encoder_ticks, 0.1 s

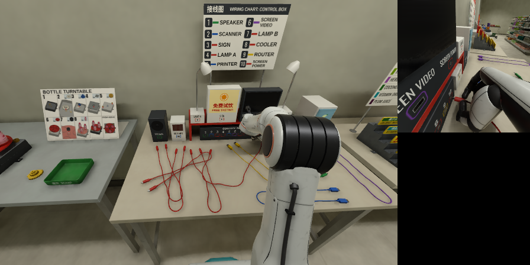R joints 12 23 101 -74 44 127, 729 -254 31, 52 -4 -85, -6 -100 1, 0, tips 25 51 155, 26 78 157, 9 64 90, -14 61 80, -31 59 73. Torso joints 341. Base. Head -3 37. Camera 29 151 622, 80 -4 -60, -5 -100 0
2182,2310,3199,1204,2544,3497,0,25,51,155,26,78,157,9,64,90,-14,61,80,-31,59,73,341,0,0,2048,2015,2468

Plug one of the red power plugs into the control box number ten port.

2182,2315,3194,1201,2541,3504,0,26,58,152,27,72,154,9,64,89,-14,62,79,-30,58,73,341,0,0,2048,2015,2468
